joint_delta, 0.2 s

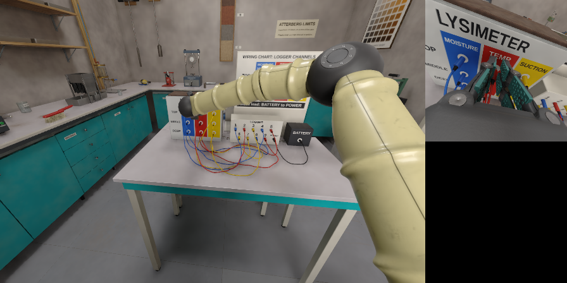R joints 127 1 53 80 57 53 101, 982 170 1054, 93 1 -36, 1 -100 1, 12. Torso joints 442. Base. Camera 141 9 1319, 88 9 -47, 10 -99 0

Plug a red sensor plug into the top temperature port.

R495494491483494489503495 B500500500
